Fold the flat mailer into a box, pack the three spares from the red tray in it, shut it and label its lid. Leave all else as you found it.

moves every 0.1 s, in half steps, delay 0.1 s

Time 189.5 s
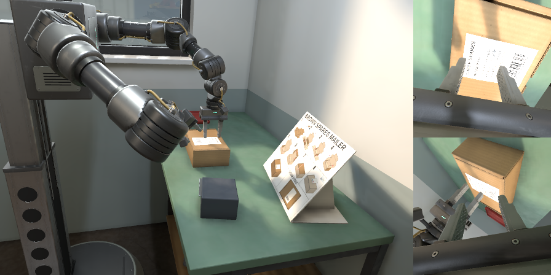C523 R490605495544558569431571484050e473557382 L509619528500600500402500478050e466519561

L500500500
hold
hold
L501512497
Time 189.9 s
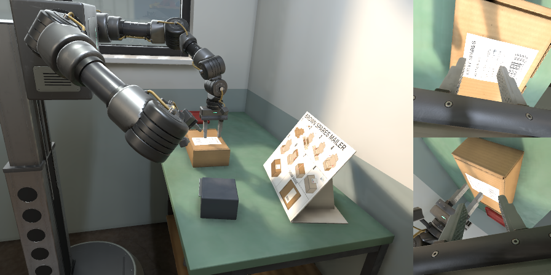C523 R490605495544558569431571484050e473557382 L509619528500600500403500477050e466519561

L499524496500502500500
L499526496
L501520497
hold
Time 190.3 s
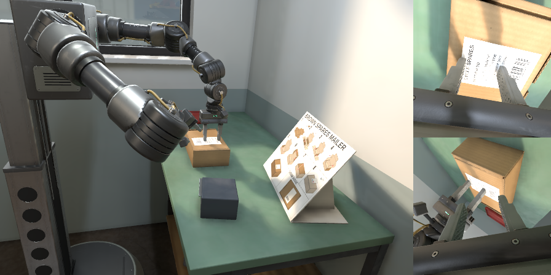C523 R490605495544558569431571484050e473557382 L509622527500600500402500478050e466521559

hold
L500496500498500501500e501506509
L497486499e502498513
L482490498e499494520
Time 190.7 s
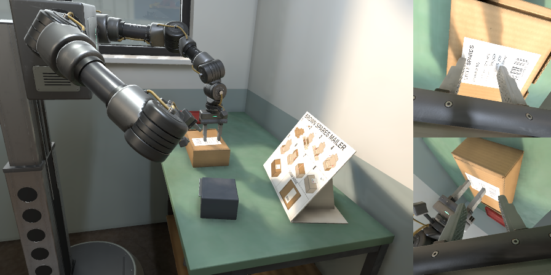C523 R490605495544558569431571484050e473557382 L509622527501600500402501478050e466522560

L467502493e500498519
L471512495e502510513
L486516497
hold
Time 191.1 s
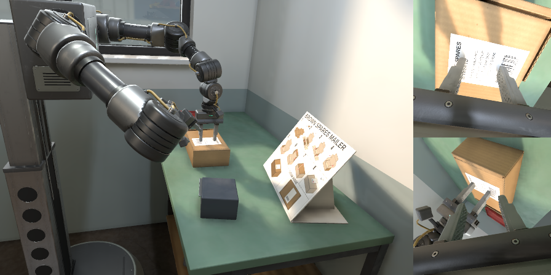C523 R490604495544558569431571484050e473557382 L504623526500600500402500478050e465522563

L502506499
L502494499
L497484499
L482490495
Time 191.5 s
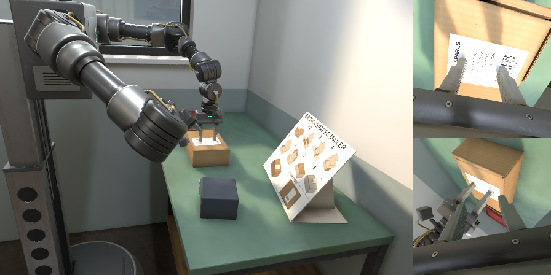C523 R490605495544558569431571484050e473557382 L504622526501600500402501478050e465523563

L467504493
L472514494
L489514498
L497510499
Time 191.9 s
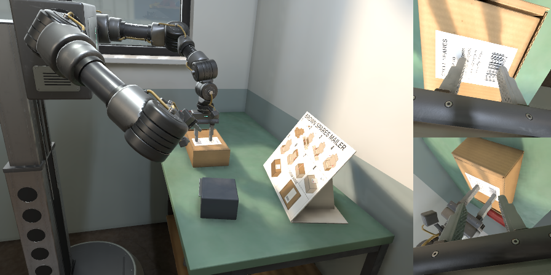C523 R490604495544558569431571484050e473557382 L500623525501600500402501478050e465522566

L500508500
hold
hold
L500470500
L496434505499500503510
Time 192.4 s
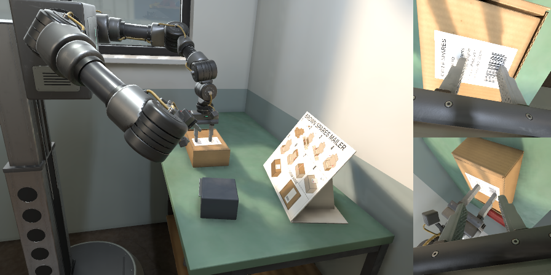C523 R490604495544558569431571484050e473557382 L499623525501600500402501478050e465522566

L485412529
L466418558
L453436585500500500500
L447456599
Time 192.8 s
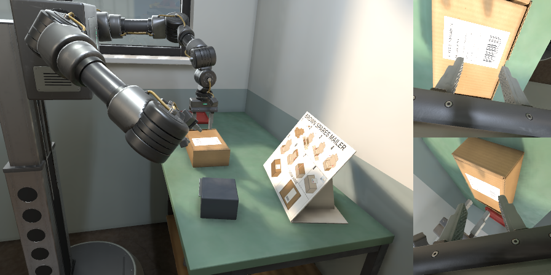C523 R490605495544558569431571484050e473557382 L497609530500600500402500478060e464511574

L446468604
L448470600
L452472588
L459476572
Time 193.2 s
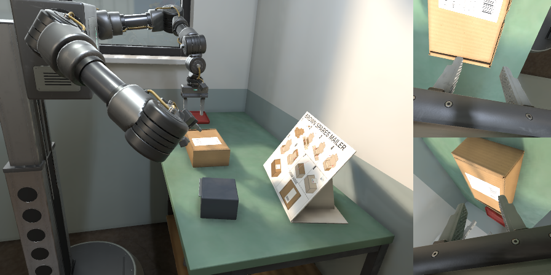C523 R490605495544558569431571484050e473557382 L486601550501600500402501478060e456504596

L475486542
hold
L500500500
hold
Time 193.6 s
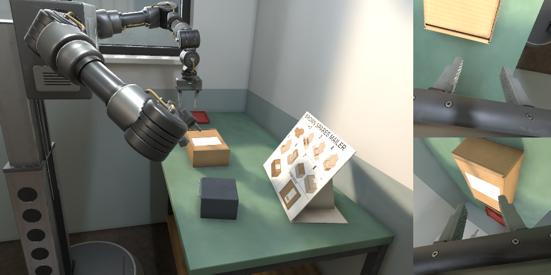C523 R490604495544558569431571484050e473557382 L481597560501600499402501478060e451502606

hold
hold
hold
hold
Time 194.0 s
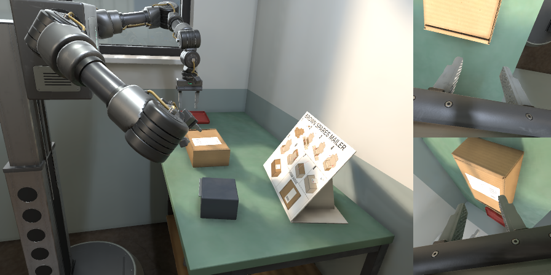C523 R490605495544558569431571484050e473557382 L481598559500600500402500478060e451502606

hold
hold
hold
hold
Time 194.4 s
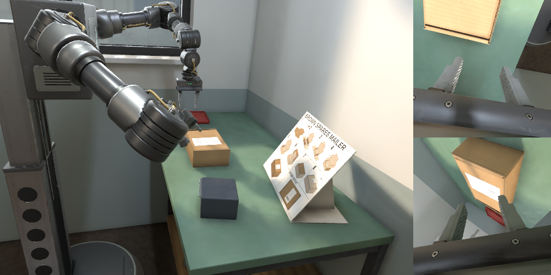C523 R490605495544558569431571484050e473557382 L481598559500600500402500478060e451502606

hold
hold
hold
hold
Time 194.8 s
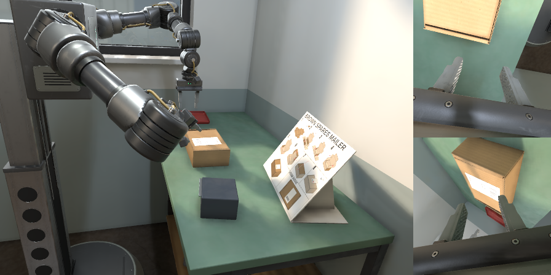C523 R490605495544558569431571484050e473557382 L481598559500600500402500478060e451502606

hold
hold
hold
hold
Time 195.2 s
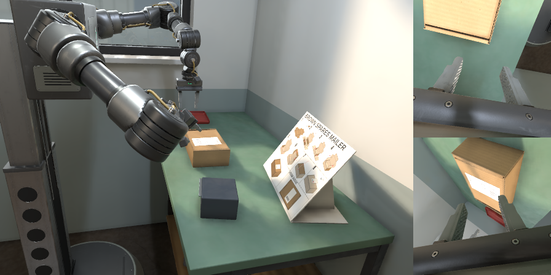C523 R490605495544558569431571484050e473557382 L481598559500600500402500478060e451502606

done
